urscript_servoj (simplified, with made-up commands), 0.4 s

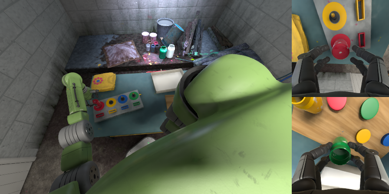R joints 79 -1 57 43 48 -127 -122, 177 -641 90, 3 5 -100, 2 100 5, 36, tips 19 -26 146, 18 26 146, -18 26 146, -18 -26 146. L joints -13 21 48 29 42 -120 22, 606 72 128, 0 -1 -100, -85 52 -1, 57, tips 19 37 146, 18 -36 146, -18 -37 146, -18 36 146. Torso joints 794. Base. Head -37 60. Camera 86 -43 803, 39 -29 -87, -60 -80 0
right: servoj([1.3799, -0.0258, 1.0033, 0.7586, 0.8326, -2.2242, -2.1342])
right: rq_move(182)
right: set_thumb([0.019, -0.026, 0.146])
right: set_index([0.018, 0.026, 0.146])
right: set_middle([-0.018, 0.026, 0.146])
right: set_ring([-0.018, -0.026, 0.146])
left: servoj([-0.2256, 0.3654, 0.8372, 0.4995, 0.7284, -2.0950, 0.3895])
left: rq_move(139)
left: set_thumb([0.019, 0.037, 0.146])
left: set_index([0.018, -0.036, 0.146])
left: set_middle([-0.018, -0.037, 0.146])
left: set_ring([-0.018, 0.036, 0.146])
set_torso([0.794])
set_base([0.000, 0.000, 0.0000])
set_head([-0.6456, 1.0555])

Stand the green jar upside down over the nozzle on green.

right: servoj([1.2859, -0.1478, 1.2095, 0.6119, 1.1478, -2.4288, -1.9413])
right: rq_move(212)
right: set_thumb([0.019, -0.006, 0.139])
right: set_index([0.018, -0.003, 0.135])
right: set_middle([-0.018, -0.002, 0.135])
right: set_ring([-0.018, 0.003, 0.135])
left: servoj([-0.1814, 0.3242, 0.9509, 0.4611, 0.9785, -2.1472, 0.4126])
left: set_index([0.018, -0.037, 0.146])
left: set_middle([-0.018, -0.036, 0.146])
set_base([0.000, 0.000, 0.0001])
